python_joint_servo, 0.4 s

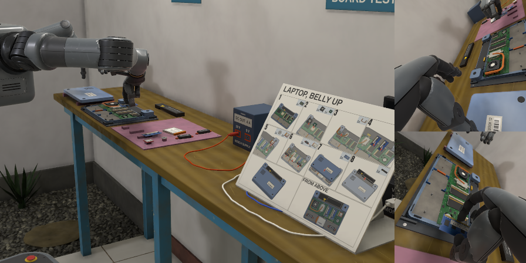R joints 57 81 -63 129 89 -41 -6, 495 -116 67, 1 5 -100, 42 90 5, 12, tips 17 26 108, 26 65 110, 6 45 65, -13 42 58. L joints 30 71 -14 91 115 -71 -53, 590 319 124, 11 -24 -97, -38 89 -26, 96, tips 17 13 122, 29 -106 123, 6 -107 125, -18 -107 121. Torso joints 567. Base. Camera -519 -1682 490, 63 73 -27, 76 -65 0
right.servo_j([0.990, 1.405, -1.106, 2.250, 1.557, -0.724, -0.098])
right.gripper.move(0.012)
right.move_thumb(0.017, 0.026, 0.108)
right.move_index(0.026, 0.065, 0.110)
right.move_middle(0.006, 0.045, 0.065)
right.move_ring(-0.013, 0.042, 0.058)
left.servo_j([0.526, 1.232, -0.251, 1.593, 2.013, -1.246, -0.925])
left.gripper.move(0.096)
left.move_thumb(0.017, 0.013, 0.122)
left.move_index(0.029, -0.106, 0.123)
left.move_middle(0.006, -0.107, 0.125)
left.move_ring(-0.018, -0.107, 0.121)
torso.move(0.567)
base.move(0.000, 0.000, 0.000)

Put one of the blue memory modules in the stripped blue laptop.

right.servo_j([1.091, 1.090, -1.166, 2.063, 1.442, -0.749, -0.003])
right.gripper.move(0.000)
right.move_thumb(0.018, 0.030, 0.106)
right.move_index(0.026, 0.060, 0.108)
left.servo_j([0.526, 1.232, -0.250, 1.593, 2.014, -1.247, -0.924])
